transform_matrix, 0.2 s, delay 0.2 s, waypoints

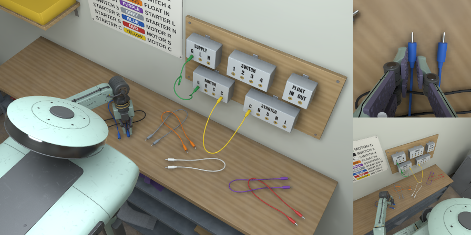R 565 211 20, -8 -9 -99, -74 67 -1, 11. Base. Camera -202 -593 1410, 52 37 -77, 56 -83 -1
matrix: -0.667 -0.741 -0.077 0.565 -0.735 0.671 -0.093 0.211 0.121 -0.005 -0.993 0.020; gripper: 0.011
base: 0.000 0.000 0.000

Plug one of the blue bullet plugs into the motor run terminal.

matrix: -0.666 -0.742 -0.079 0.562 -0.736 0.671 -0.091 0.207 0.120 -0.002 -0.993 0.027; gripper: 0.000
